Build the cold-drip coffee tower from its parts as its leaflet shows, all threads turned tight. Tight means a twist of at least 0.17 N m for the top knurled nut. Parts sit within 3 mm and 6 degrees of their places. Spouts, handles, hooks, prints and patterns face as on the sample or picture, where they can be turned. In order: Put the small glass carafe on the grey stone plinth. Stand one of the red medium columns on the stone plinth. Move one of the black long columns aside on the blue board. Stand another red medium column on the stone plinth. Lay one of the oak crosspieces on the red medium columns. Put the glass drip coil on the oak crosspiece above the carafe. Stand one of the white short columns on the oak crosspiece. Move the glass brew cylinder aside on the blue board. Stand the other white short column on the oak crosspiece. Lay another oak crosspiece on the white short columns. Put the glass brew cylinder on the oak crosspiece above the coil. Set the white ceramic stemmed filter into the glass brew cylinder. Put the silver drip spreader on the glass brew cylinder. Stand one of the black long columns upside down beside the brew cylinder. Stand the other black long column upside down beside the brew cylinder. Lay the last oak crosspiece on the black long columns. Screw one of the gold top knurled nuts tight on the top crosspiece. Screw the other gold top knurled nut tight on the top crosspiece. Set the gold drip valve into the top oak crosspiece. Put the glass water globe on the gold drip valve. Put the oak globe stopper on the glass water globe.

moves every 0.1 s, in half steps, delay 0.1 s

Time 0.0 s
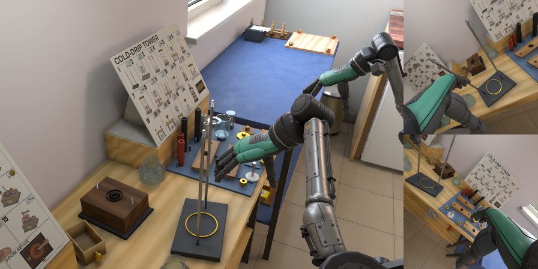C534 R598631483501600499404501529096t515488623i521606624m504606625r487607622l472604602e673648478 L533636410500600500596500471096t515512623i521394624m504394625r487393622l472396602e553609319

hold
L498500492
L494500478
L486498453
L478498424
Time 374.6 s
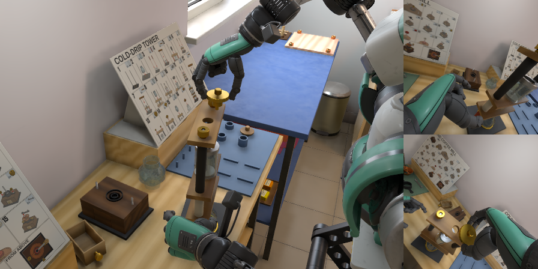C534 R515598433501600501401500512045t515516624i523577625m506576625r490542556l478541551e594552495 L503650391516553583598500481050t515498624i515409625m506457575r490460566l478461559e554581285

R489510490498506501500
R499506498
R500504500
hold
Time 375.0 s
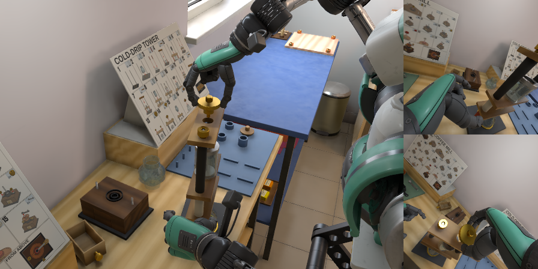C534 R511600429501600501402501519045t515516624i523577625m506576625r490542556l478541551e590550491 L503650391516553583598501481050t515498624i515409625m506457575r490460566l478461559e554581285

hold
hold
hold
hold
hold
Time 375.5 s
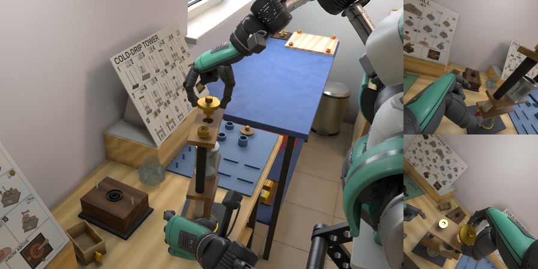C534 R511600429500600501402500518045t515516624i523577625m506576625r490542556l478541551e590551491 L503650391516553583598501481050t515498624i515409625m506457575r490460566l478461559e554581285

R502500499
R502502499
R501506502503500501500
R501508502
R503510501503500501500
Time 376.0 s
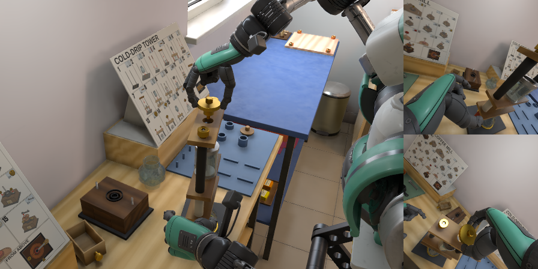C534 R511601429500600502402500518045t515516624i523577625m506576625r490542556l478541551e590551491 L503650391516553583598501481050t515498624i515409625m506457575r490460566l478461559e554581285

R502512499503500501500
R500512500
R500510500501500502500
R501510502501500502500
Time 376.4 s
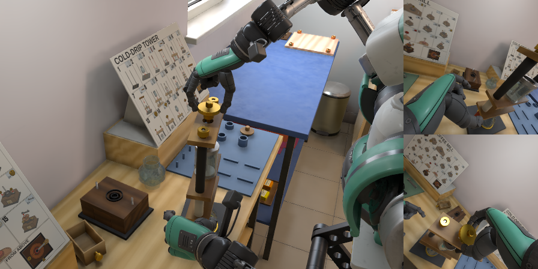C534 R511603429500600503402499518045t515516624i523577625m506576625r490542556l478541551e590551490 L503650391516553583598501481050t515498624i515409625m506457575r490460566l478461559e554581285

R501510502
R500510500
R502510499
R502510499
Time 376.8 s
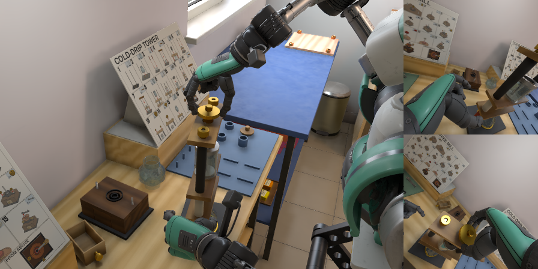C534 R511606429499600504402498518045t515516624i523577625m506576625r490542556l478541551e589551491 L503650391516553583598501481050t515498624i515409625m506457575r490460566l478461559e554581285

R502510499
R502510499
R502508499
R500506500
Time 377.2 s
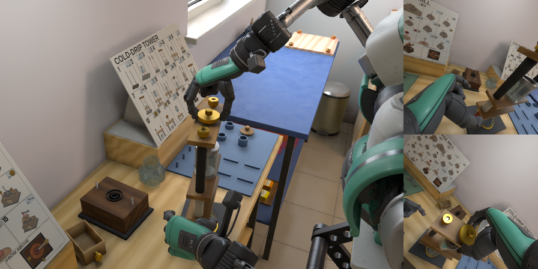C534 R512608429499600504402498518045t515516624i523577625m506576625r490542556l478541551e589552491 L503650391516553583598501481050t515498624i515409625m506457575r490460566l478461559e554581285

R500504500
hold
hold
R500500500502500499500t500507499i500496500m500496499
